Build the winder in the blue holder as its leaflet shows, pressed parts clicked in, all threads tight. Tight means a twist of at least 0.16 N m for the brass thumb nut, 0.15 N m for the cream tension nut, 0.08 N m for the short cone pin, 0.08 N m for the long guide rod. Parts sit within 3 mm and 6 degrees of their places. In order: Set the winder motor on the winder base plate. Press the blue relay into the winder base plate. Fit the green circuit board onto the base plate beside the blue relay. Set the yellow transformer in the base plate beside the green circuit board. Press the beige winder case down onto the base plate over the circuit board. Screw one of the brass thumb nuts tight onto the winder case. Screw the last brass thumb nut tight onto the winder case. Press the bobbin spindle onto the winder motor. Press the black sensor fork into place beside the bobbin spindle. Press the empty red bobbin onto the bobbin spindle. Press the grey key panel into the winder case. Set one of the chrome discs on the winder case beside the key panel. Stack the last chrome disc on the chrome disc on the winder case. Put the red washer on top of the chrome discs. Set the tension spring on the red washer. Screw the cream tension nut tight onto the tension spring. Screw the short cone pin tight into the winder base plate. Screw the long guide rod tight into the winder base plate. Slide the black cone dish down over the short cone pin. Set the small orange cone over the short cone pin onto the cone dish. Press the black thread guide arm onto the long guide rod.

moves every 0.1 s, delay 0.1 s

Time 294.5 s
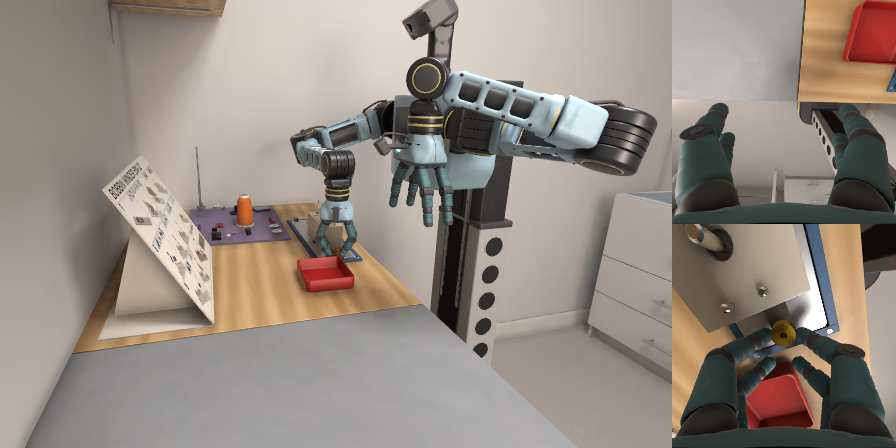C517 R508593498500600500600500493022t518481631i519519631m481517631r481482631e485536572 L543547429500600500469500595112t519566631i519434631m481434631r481566631e615514413

R504499501500483501500t501498499i500504499
R509500501500449501500t500498500i500502500
R511500501500434500500
R511500504500430500500
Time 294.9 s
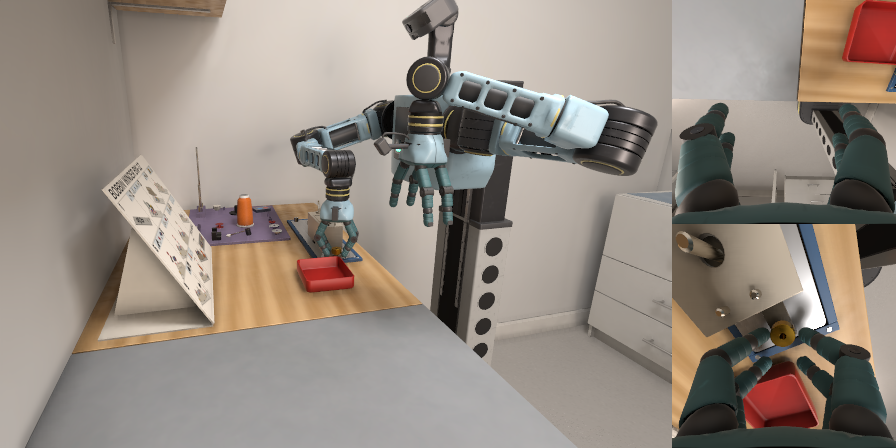C517 R508593499500600500600500498029t519478631i519523631m481523631r481478631e485536572 L543547429500600500469500595112t519566631i519434631m481434631r481566631e615514413

R511499506500429500500
R509499508499429500500
R508499508500437500500t500505500i500494500m500495500r500506500
R503499504500474500500
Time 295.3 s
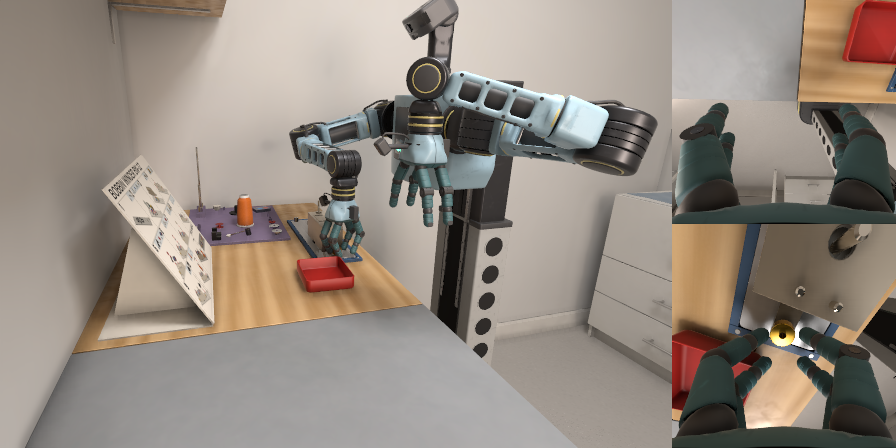C517 R511593500500600500571500570030t518477631i519523631m481523631r481478631e484532571 L543547429500600500469500595112t519566631i519434631m481434631r481566631e615514413

R499500499500517500500t500506500i500494500m500495500
R494500495500551500500t500501500i500498500m500498500r500501500
R493500495500562500500t500508497i500489496m500490497r500511496
R494500497500548500500t500516493i500476489m500478490r500523489
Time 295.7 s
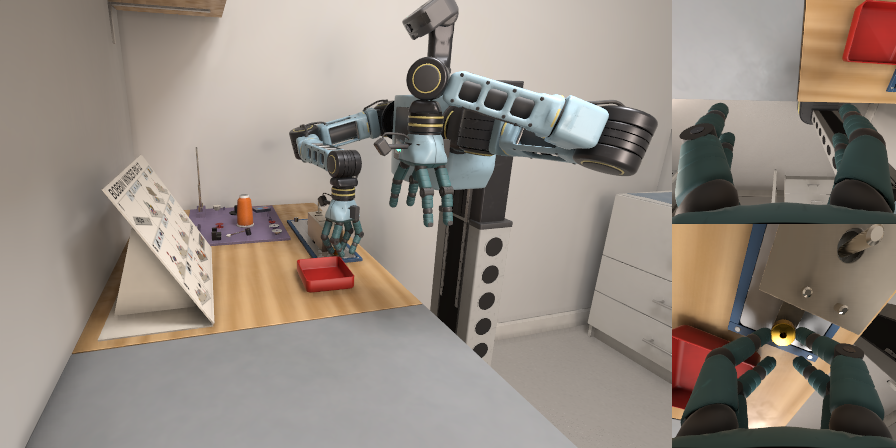C517 R511593499500600500580500559022t518480632i519519632m481518631r481483631e484532571 L543547429500600500469500595112t519566631i519434631m481434631r481566631e615514413

R497499499500527500500t500522490i500468483m500472485r500529484
Rt501520491i500470484m500481489r500519489
Rt501520492i500471486m500484492r500515492
Rt501519492i500472486m500485492r500514492
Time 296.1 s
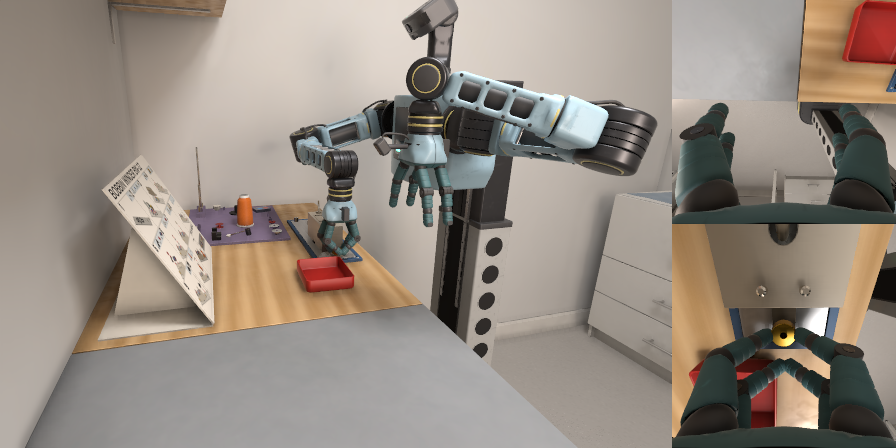C517 R509593499500600500595500530018t518482630i519517631m481506627r481496626e485534571 L543547429500600500469500595112t519566631i519434631m481434631r481566631e615514413

Rm500486493r500514493
Rt500518493i500473487m500487493r500513493
R501499502i500474487
R499499501500513500500t500509497i500486495m500493497r500506497
R495499501499535500500t501500500i500499500m500499500r500500499
R492499501499555500500t501500500i500501500m500500499r500499500
R490499503500566500500m500500499r500501500e501507506
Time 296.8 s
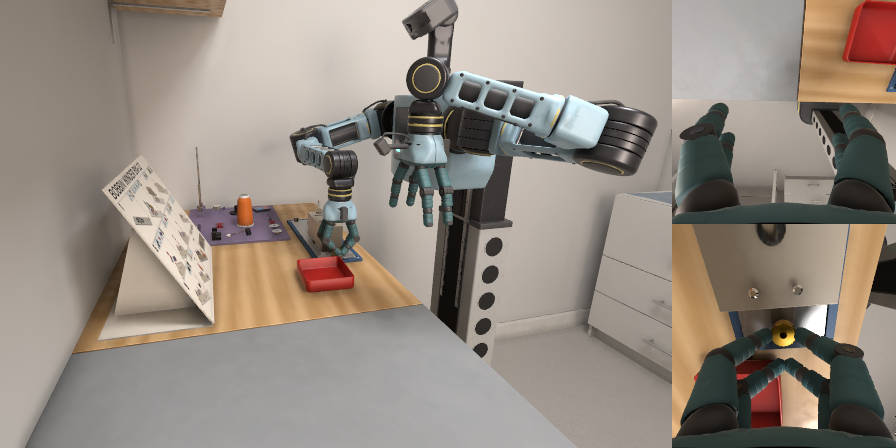C517 R509593498500600500598500518020t518482631i519517631m481507627r481494627e485535571 L543547429500600500469500595112t519566631i519434631m481434631r481566631e615514413

R493500503500546500500t500499500i500501500m500501500r500499500
R500500501500504500500t500497499i500503499m500503500r500497500
R507500500500464500500t499496499i500504499m500504500
R510499500500440500500t500498500m500503500r500497500
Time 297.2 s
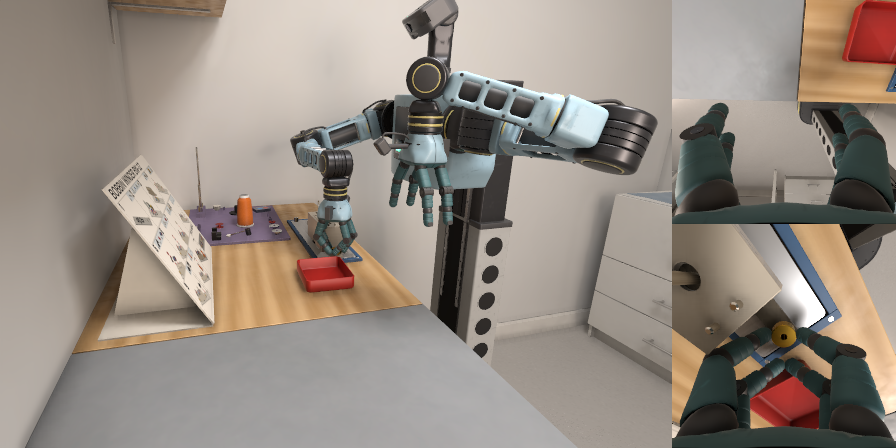C517 R507593499500600500594500466025t519479631i519520631m481509627r481493627e485536573 L543547429500600500469500595112t519566631i519434631m481434631r481566631e615513413

R511499502500431500500i500501500m500507502r500492502
R511499505500429500500m500509503r500490503
R510500507500429500500m500509503r500490503
R509500509500429500500m500507502r500492502
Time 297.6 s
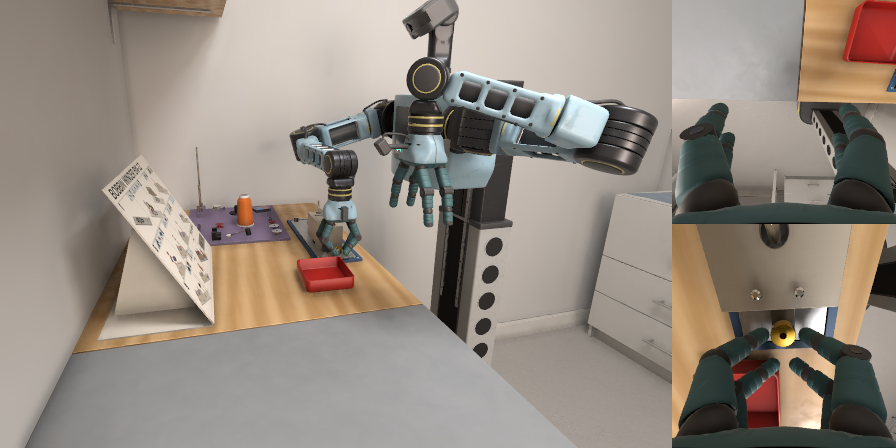C517 R510592499500600500593500536029t519477631i519523631m481515629r481486629e484533571 L543547429500600500469500595112t519566631i519434631m481434631r481566631e615513413

R506500507500453500500t500504500i500496500m500498501r500502501
R501499501500496500500m500497501r500503501
R496499497500537500500t500504500i500496500
R493499495500561500500t500499500i500496500m500497500r500502500
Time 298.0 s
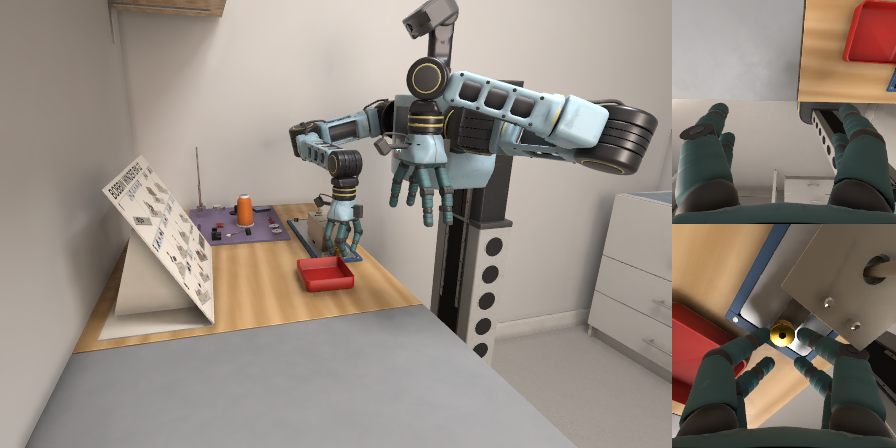C517 R512593501500600500559500581024t519480631i519520631m481518631r481482631e484530572 L543547429500600500469500595112t519566631i519434631m481434631r481566631e615513413

R491500496500569500500t500504499i500495499m500495498r500505498
R491500497499571500500t500509497i500488496m500488495r500512495
R490500499500571500500t500513495i500483493m500484493r500517493
R490500501500571500500t500511496m500488495r500512495
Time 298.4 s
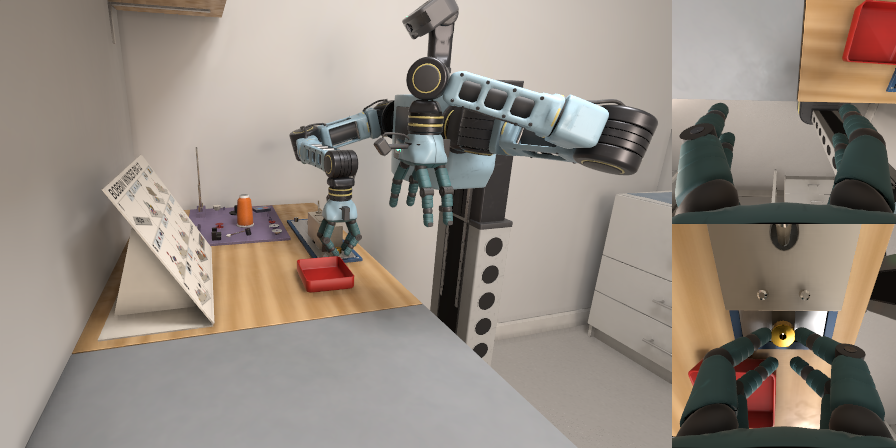C517 R509592499500600500597500522020t519481631i519518631m481513629r481488629e485534571 L543547429500600500469500595112t519566631i519434631m481434631r481566631e615513413

R493499502500547500500t500505499i500493498m500499500r500501500
R500499501500504500500t500499500i500501500m500506502r500494502
R506499501500464501500t501497500i500503500m500508502r500492502
R511500501500440501500t501496500i500504500m500508502r500491502
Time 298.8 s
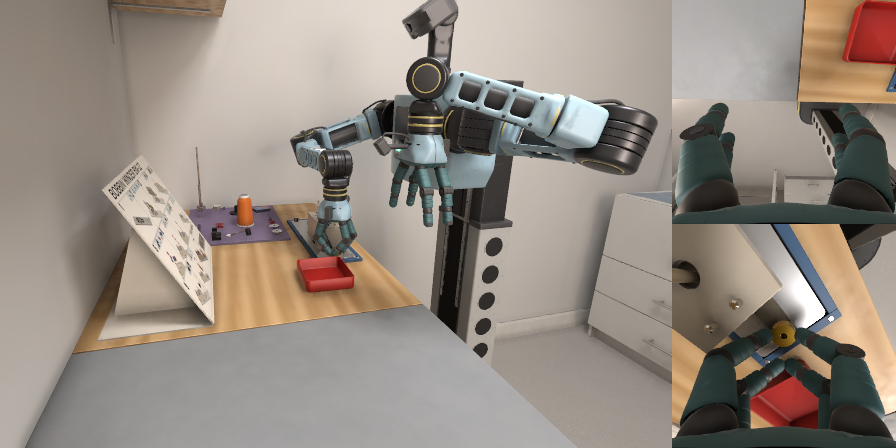C517 R507592499500600500594500466021t518481631i519518631m481508628r481493628e485536573 L543547429500600500469500595112t519566631i519434631m481434631r481566631e615513413

R512500502500432500500i500503500m500506501
R511500504500429500500t500499500m500507501r500493501
R510499507500429500500m500506501r500494501
R509499509499429500500i500501500m500506501r500494501
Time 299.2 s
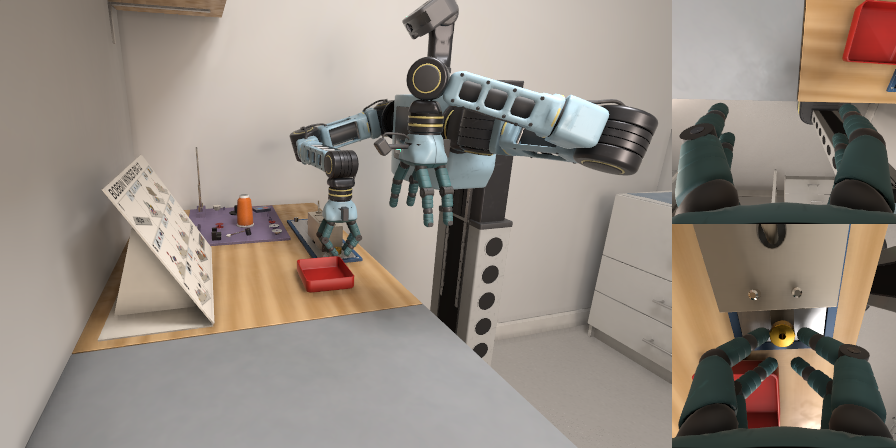C517 R510593499500600500593500536028t519477631i519522631m481516629r481484629e485533571 L543547429500600500469500595112t519566631i519434631m481434631r481566631e615513413

R506499507500453500500t500504500i500496500m500498501r500502501
R501499501500496500500m500497501r500503501
R496500497500537500500t500504501
R493500495500561500500t500498500i500496500m500497500r500503500
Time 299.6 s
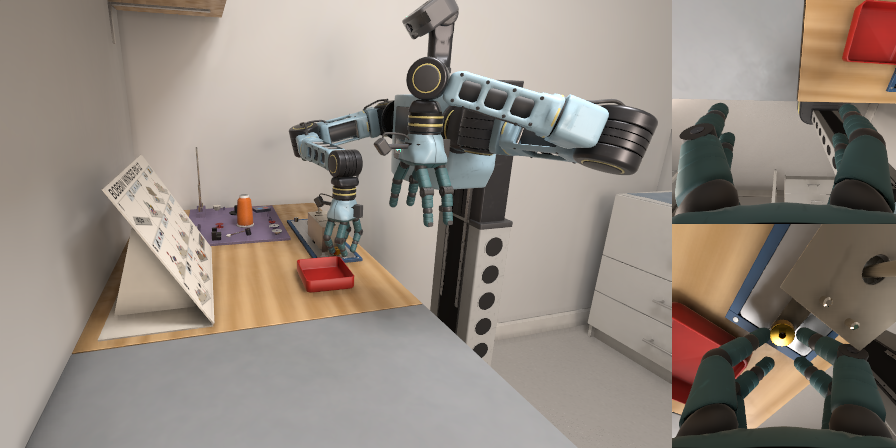C517 R512592501500600500559500581024t519479631i519520631m481518631r481482631e484531572 L543547429500600500469500595112t519566631i519434631m481434631r481566631e615513413

R493500496500557500500t500508497i500487495m500488495r500512495
R496499498500537500500t500521491i500470485m500471485r500529485
Rt500531483i500459471m500461472r500538472
R500499500499505500500t500529485i500460473m500471479r500529479
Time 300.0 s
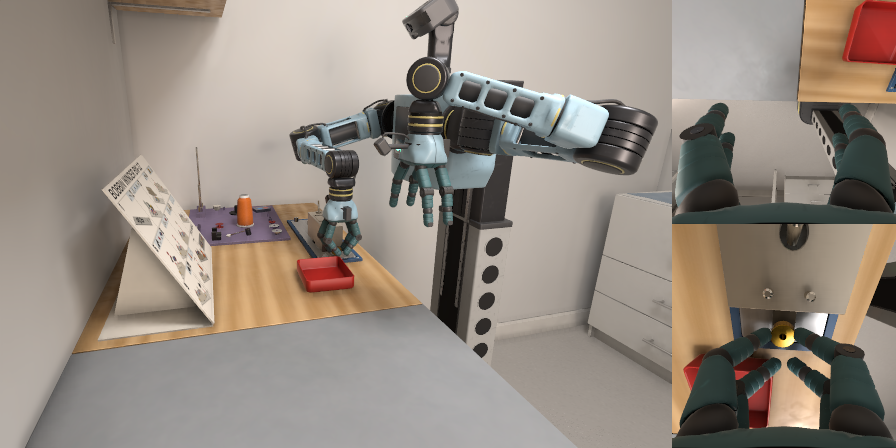C517 R510593499500600500594500534020t519481630i519517630m481506627r481494627e485533571 L543547429500600500469500595112t519566631i519434631m481434631r481566631e615513413

Rt500527486i500461474m500473481r500527481
Rt499524488i500463476m500475483r500525483
Rt499523489i500464478m500476484r500524484
Rt500522490i500465479m500477485r500523485
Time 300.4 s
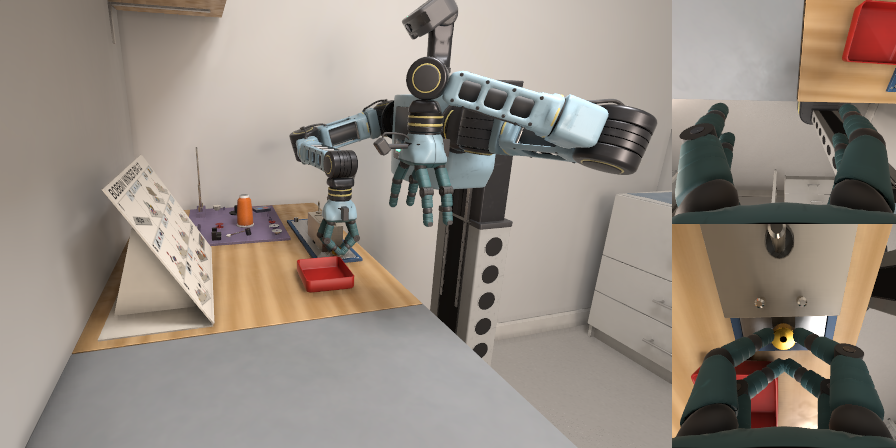C517 R509593499500600500596500529016t519483629i519516630m481505626r481495626e485534572 L543547429500600500469500595112t519566631i519434631m481434631r481566631e615513413

Ri500466480m500478486r500522486
R501499499500503500500t500516493i500473486m500483490r500517490
R498499499500522500500t499506498i500490497m500494497r500506497
R494499499500543500500t499501500i500499500m500499500r500501500
R491499500500561500500t500501500i500499500
R491499501500561500500t500500499i500500499m500500499r500500499
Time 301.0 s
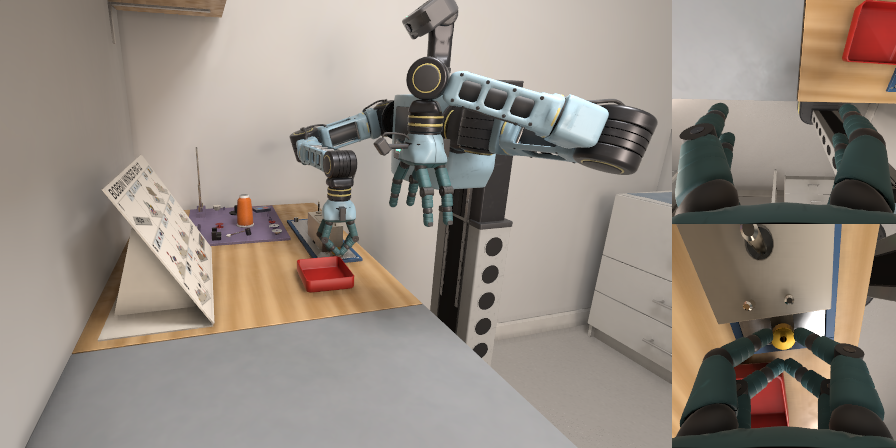C517 R509593499500600500599500510020t518482630i519518631m481506627r481494627e485534572 L543547429500600500469500595112t519566631i519434631m481434631r481566631e615513413

R497500501500526500500t500498499i500501499m500502499r500498499
R503500501499483500500t500497499i500502499m500503499r500497499
R509499500499449501500t500497500m500502500
R511499501499434501500t500499500
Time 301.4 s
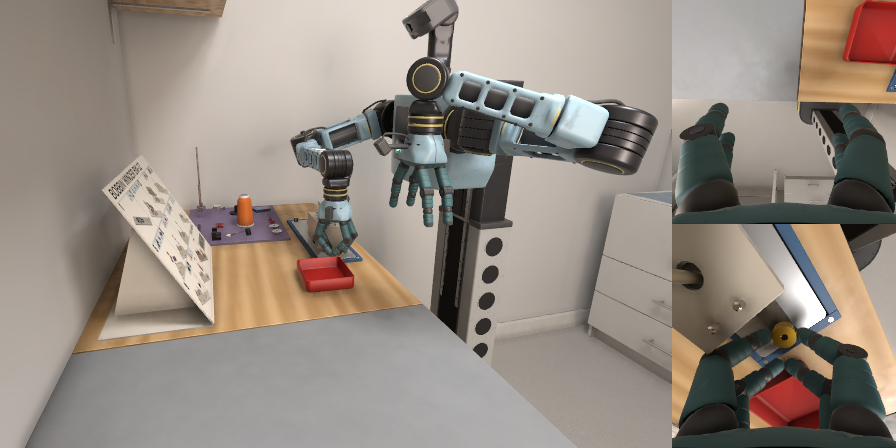C517 R507593499500600500596500471024t518480629i519520631m481508627r481492627e485536572 L543547429500600500469500595112t519566631i519434631m481434631r481566631e615513413

R511499503500430501500t500501501i500501500m500508502r500492502
R511500506500429500500t500500501m500510503r500490503
R509499508500429500500i500502501m500510504r500490504
R508499509500437500500t500502501i500497501m500501503r500498503
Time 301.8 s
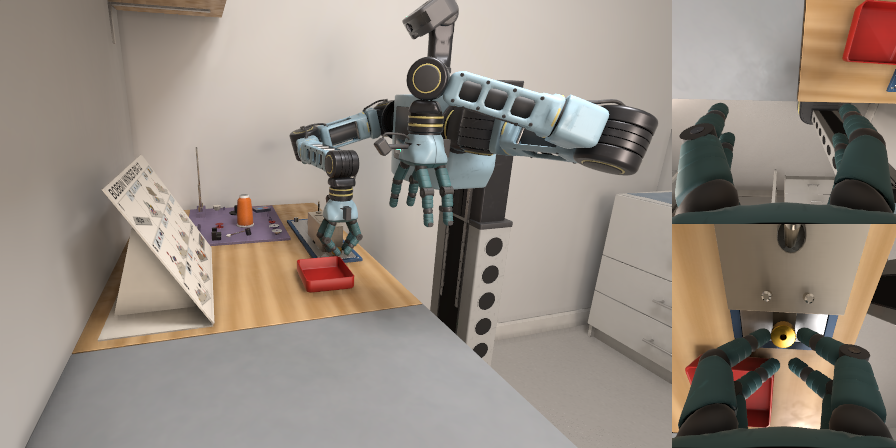C517 R510593499500600500593501536026t518479630i519521630m481512628r481488627e484533571 L543547429500600500469500595112t519566631i519434631m481434631r481566631e615513413

R503499504500474500500m500499502
R499500499500517500500t500503501i500495500m500497501r500503501
R495500495500551500500t500501500i500499500m500499500r500501500
R493500495500566500500t500506498i500491497m500490496r500508497
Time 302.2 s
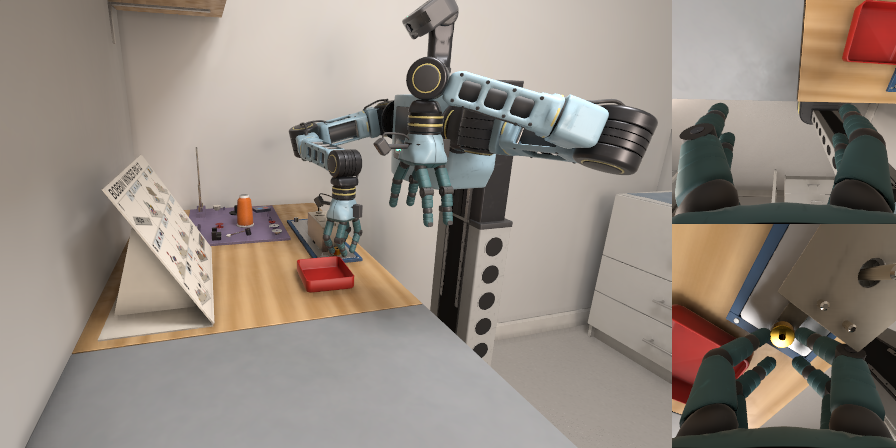C517 R512592500500600499563500577023t518480631i519519631m481517631r481483631e484531572 L543547429500600500469500595112t519566631i519434631m481434631r481566631e615513413

R491500496500570500500t500510496i500485494m500484493r500514494
R490500499500571500500t500508497i500487495m500488495r500511496
R489499500500571500500t501508498m500494498
R490499500499564500500t500505499i500491498m500499500r500502500e501507504
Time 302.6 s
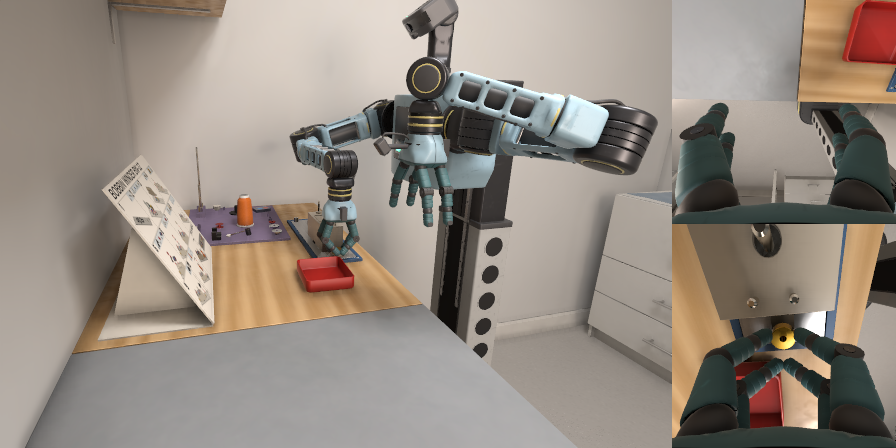C517 R509593499500600500599500513019t518482630i519517631m481506627r481493627e485535572 L543547429500600500469500595112t519566631i519434631m481434631r481566631e615513413

R496499500500527500500t500501500i500497499m500499500r500501500
R503500500500483500500t500499500i500501500m500501500r500499500
R508500500500449500500t500497500i500502500m500503500r500496500
R511500501500434500500t500496500i500503500m500504500r500496500
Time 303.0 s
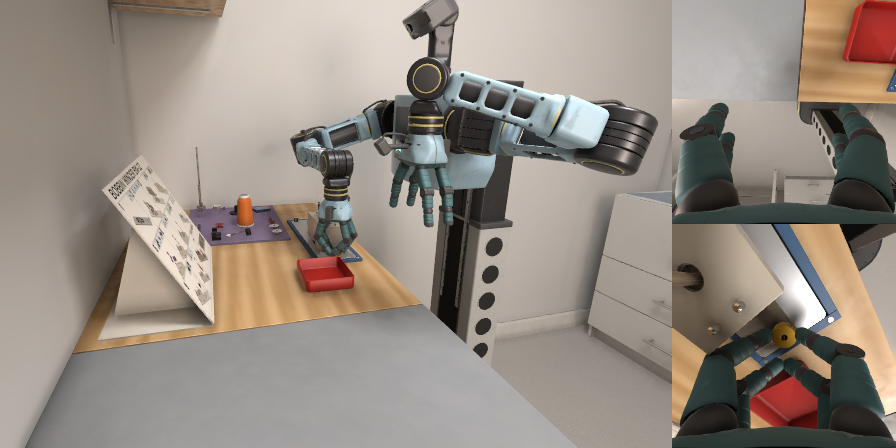C517 R507592499500600500596500471022t518481631i519519631m481506628r481492628e485536572 L543547429500600500469500595112t519566631i519434631m481434631r481566631e615514413

R511499504499430500500
R511499506499429500500t500501500r500498500
R510499508500429500500t500501500m500508502r500493502
R507499508500437500500t500504500i500495500m500505503r500496503
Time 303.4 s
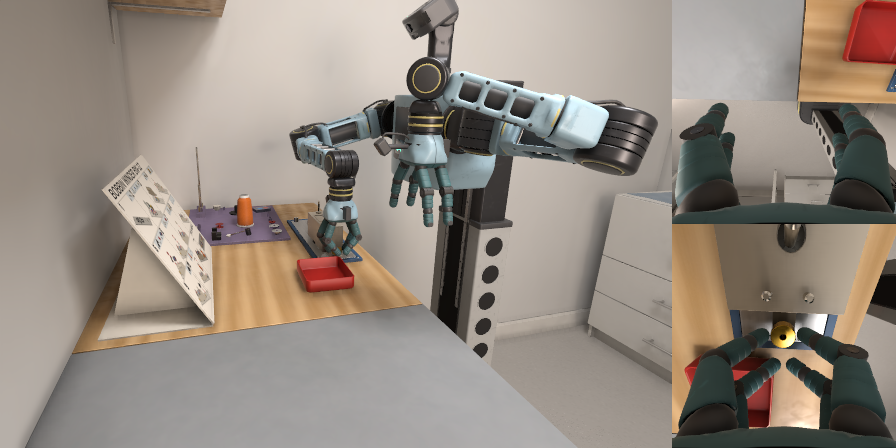C517 R510593499500600500589500545028t518478631i519521631m481510628r481488628e484532571 L543547429500600500469500595112t519566631i519434631m481434631r481566631e615514413

R503499504500474500500t500504501m500504503
R498500499500517500500t500499501i500495500
R495500496500551500500t500505498i500491497m500493498r500508498
R493500495500562500500t500518492i500474487m500476487r500525487
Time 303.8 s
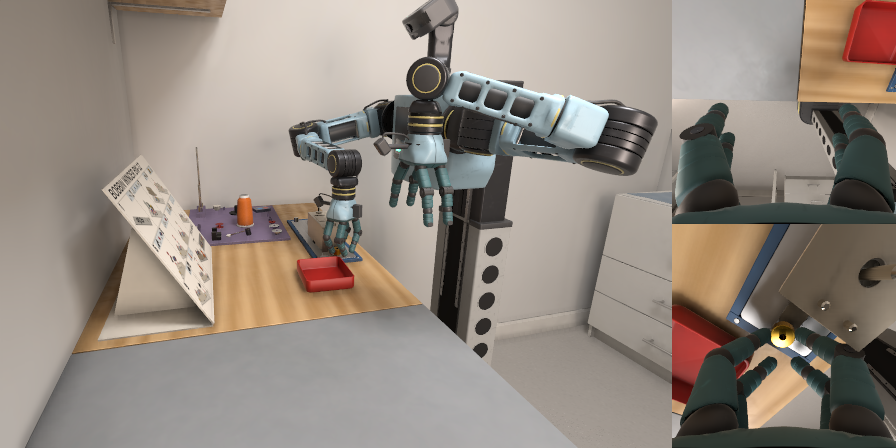C517 R512592500500600500563500577023t518480632i519518631m481515631r481484631e484530572 L543547429500600500469500595112t519566631i519434631m481434631r481566631e615514413

R494500497500548500500t500527485i500463476m500465476r500535476
R497499499500527500500t501524489i500467480m500474483r500525483
Rt501521490i500468481m500479487r500520487
Rt501519491m500480487
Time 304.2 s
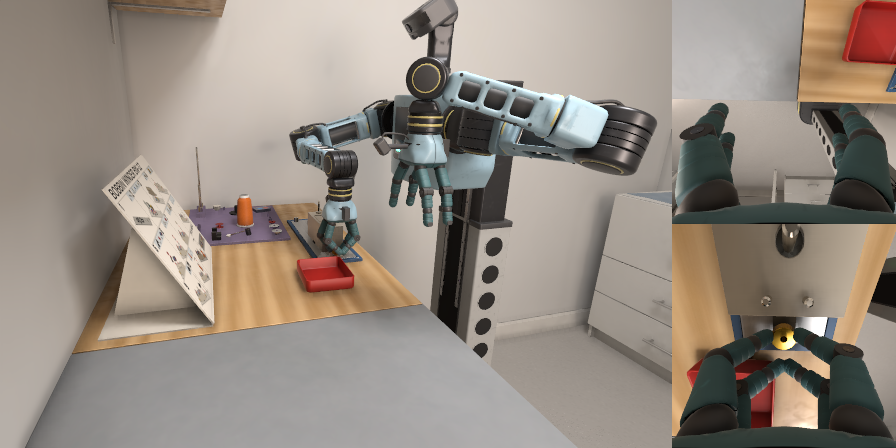C517 R509593499500600500595500531016t518483629i519516630m481505626r481495626e484533572 L543547429500600500469500595112t519566631i519434631m481434631r481566631e615514413

R502499498t500518492i500470483m500480488
Rr500519488
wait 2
Rt500525487i500461473m500472479r500528479
Rt500526485i500459470m500470476r500530476
Rt499528485i500457468m500468475r500532475
Rt499528485
hold
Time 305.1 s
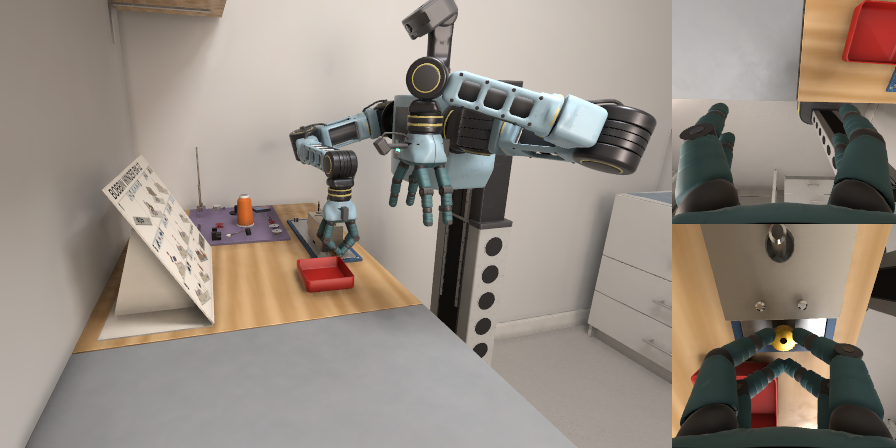C517 R509593500500600500596500529015t519484629i519515630m481505626r481495626e485533571 L543546429500600500469500595112t519566631i519434631m481434631r481566631e615514413

hold
R501498497499505500500
R500498497499510500500
R500498497499514500500
R500499497499515500500
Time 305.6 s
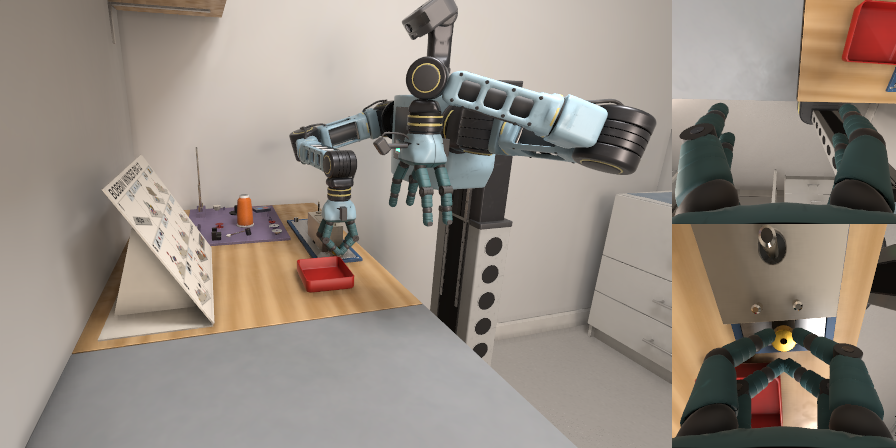C517 R509593500500600500597500522014t519484629i519515630m481505627r481495627e485533572 L543546429500600500469500595112t519566631i519434631m481434631r481566631e615514413

R500499497500511500500t500527486i501458469r500531475
Rt500526486i501459470m500469476r500531476
hold
hold
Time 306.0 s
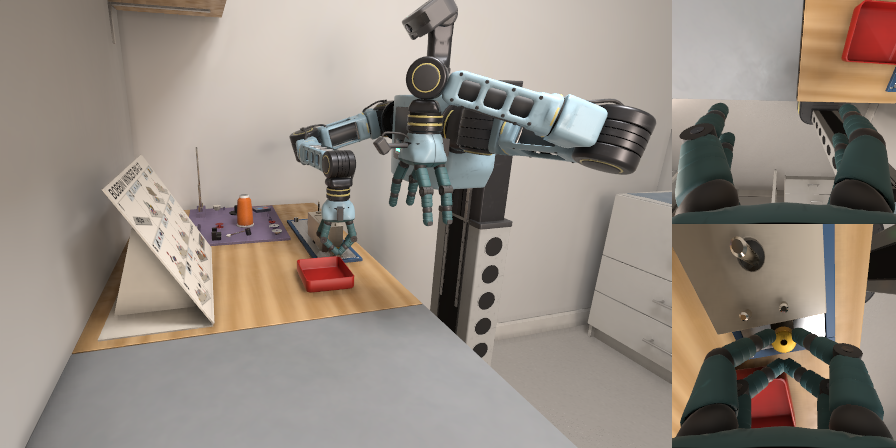C517 R508593500500600501599499511014t518485629i519515630m481505627r481495627e485534572 L543546429500600500469500595112t519566631i519434631m481434631r481566631e615514413

R500498496499507501500t500526487i501460471m500470477r500530477
R500498496499512501500
R500498496499512500500
hold
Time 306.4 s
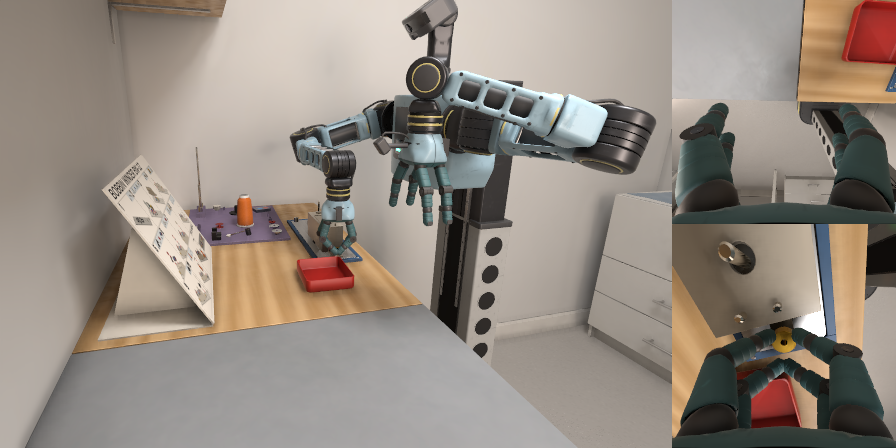C517 R508593500500600500600500503014t518485629i519515630m481505627r481495627e485534572 L543546429500600500469500595112t519566631i519434631m481434631r481566631e615514413

R500499495499503500500t501525488i501461472m500471478r500529478
hold
hold
R501499496
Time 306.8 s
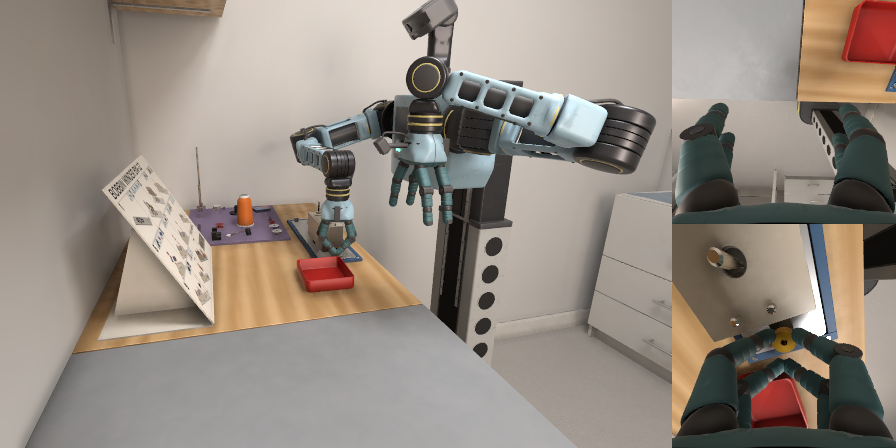C517 R508593500500600500600500499014t518485629i519515630m481505627r481495627e485535572 L543546429500600500469500595112t519566631i519434631m481434631r481566631e615514413

Rt500524488i501461473m500472479r500528479
hold
R501500499500500500500
hold
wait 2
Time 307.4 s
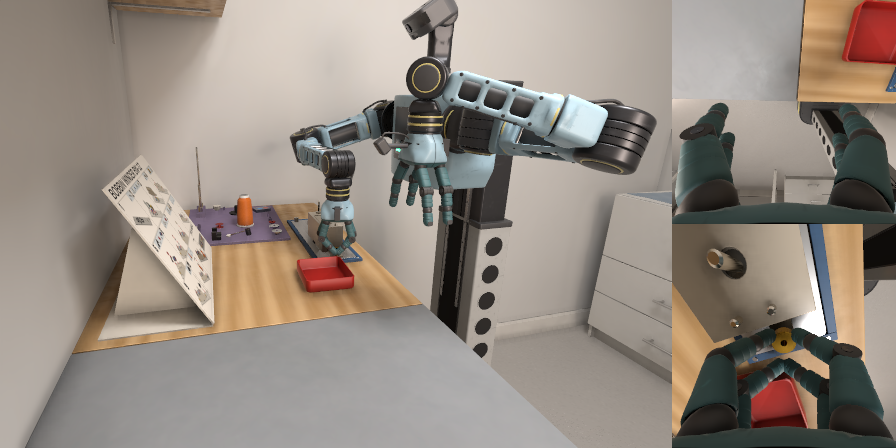C517 R508593500500600500600500499014t518485629i519514630m481505627r481495627e485535572 L543546429500600500469500595112t519566631i519434631m481434631r481566631e615514413

R501500500
hold
Rm500473479r500527479
Rm500474479r500526479
R501500501i500462473
Rm500475479r500525479
Rm500476480r500524480
Rm500477480
Rt500519491i500468480m500482485r500518485
Rt500508497i500487494m500496496r500504496
Rt500499500i500501500m500507501r500493501
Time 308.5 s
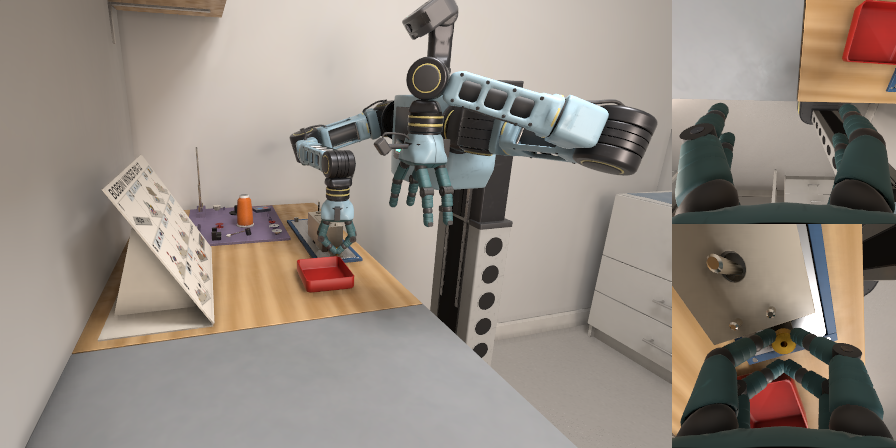C517 R508593500500600500600500499013t518485629i519514630m481505625r481495625e485535573 L543547429500600500469500595112t519566631i519434631m481434631r481566631e615514413

Rt500497500i500503500m500509502r500491502
Rt500496500i500505500m500510502r500490502
Rt500491501i500509501m500515504r500485504
Rt500490502i500510501m500514504r500486504
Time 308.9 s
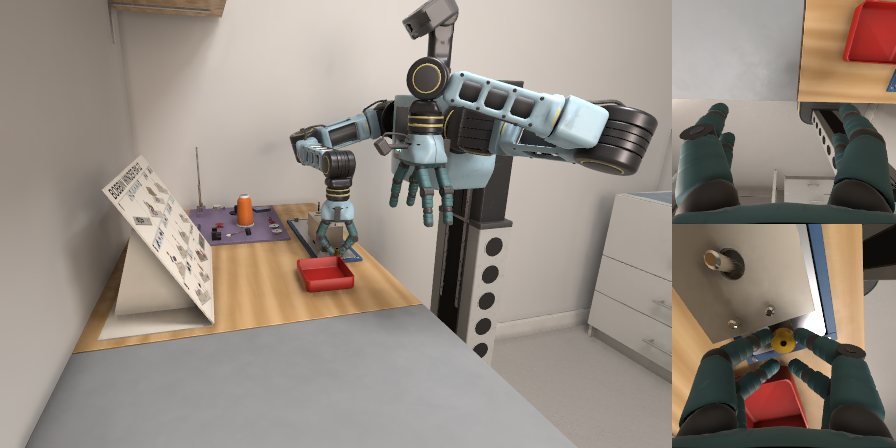C517 R508593500500600500600500499022t518480629i519518630m481514626r481486626e485535573 L543547429500600500469500595112t519566631i519434631m481434631r481566631e615514413

R500499501t500496502i500506501m500511504
Rr500494502
hold
hold
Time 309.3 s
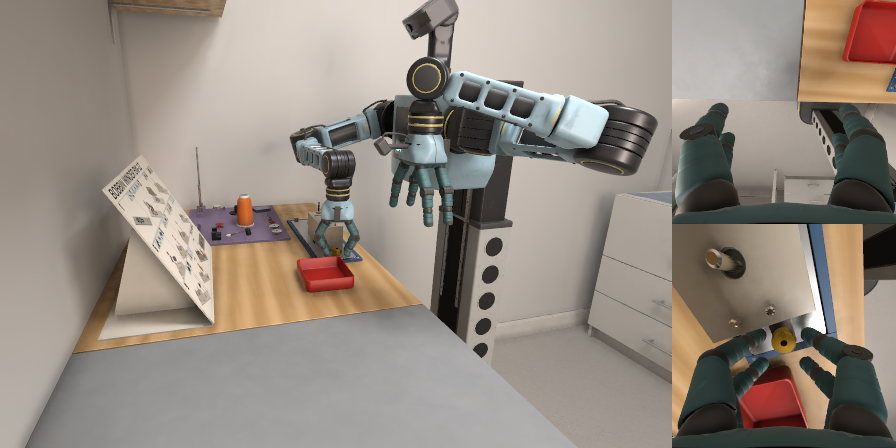C517 R508593500500600500600500499035t518475631i519525631m481526631r481473630e485535573 L543547429500600500469500595112t519566631i519434631m481434631r481566631e615514413

hold
R500486497499501501500t501506500i500495500m500497501r500503501
R497473493498503501500
R486459494497506501500i500495500m500496500r500504500
R471455498496509500500i500497500m500495500r500505500
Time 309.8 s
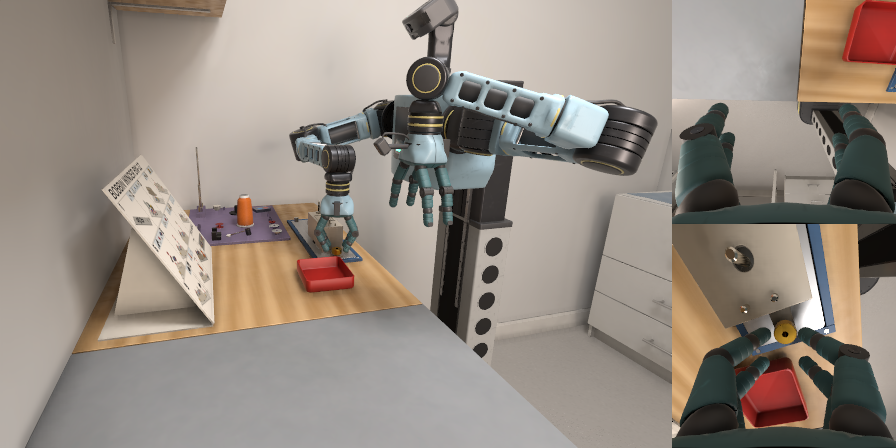C517 R508590499500600500600500498027t519479632i519523631m481525631r481475631e484533572 L543547429500600500469500595112t519566631i519434631m481434631r481566631e615514413

R450461508495513500500t500502499i500497499m500496499r500503499
R434473517494516500500t500506497i500491497m500490497r500509497
R424485524494518501500t499500500i500499500m500498500r500503500
R420492527493520502500t500498501
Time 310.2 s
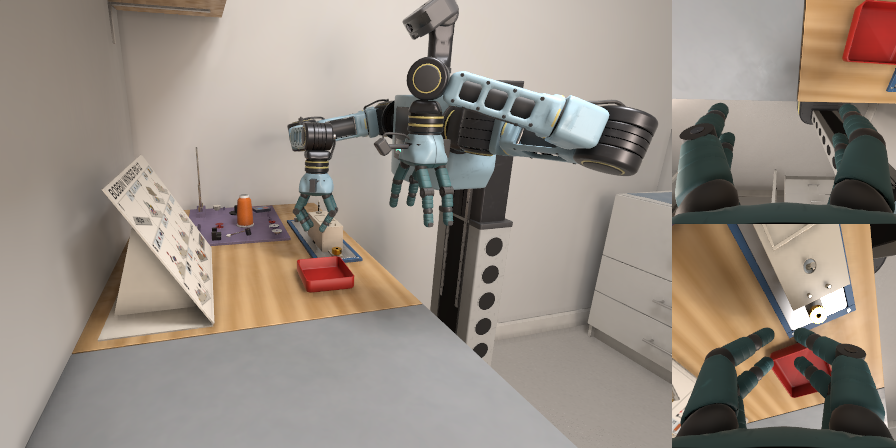C517 R491576501499600494598500483016t519484630i519516630m481518630r481481630e482528579 L543547429500600500469500595112t519566631i519434631m481434631r481566631e615514413

R420496528493521502500m500502501
R420497529493522503500
R420498529493522504500
R420498529492523504500
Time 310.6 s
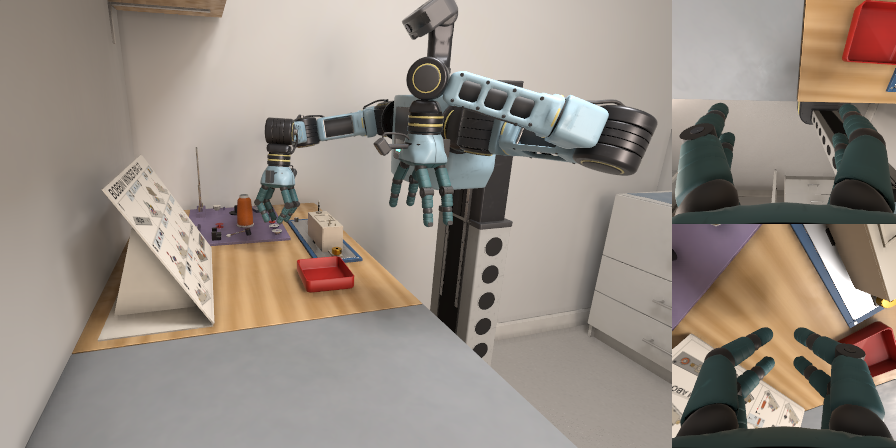C517 R465575511495599487592499460021t519481631i519518631m481519631r481481631e481527592 L543547429500600500469500595112t519566631i519434631m481434631r481566631e615514413

R421499529493523505500
R421499529493522505500
R421499529494521506500
R421498529494521506500
